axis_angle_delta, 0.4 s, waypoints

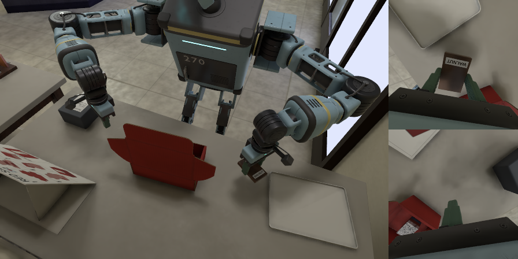R 491 -265 135, 0 -1 -100, -48 -88 1, 0. L 472 286 117, -1 0 -100, 78 -62 -1, 55. Base. Camera 937 205 778, -63 -18 -76, -32 95 4

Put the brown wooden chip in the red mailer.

right position: 0.0 0.0 0.0; rotation: 0.75 -0.66 -0.04 0.1; gripper: 0.0
left position: 1.3 -16.4 -0.1; rotation: 0.00 0.00 1.00 27.2; gripper: 4.5
base: 0.0 0.0 0.0
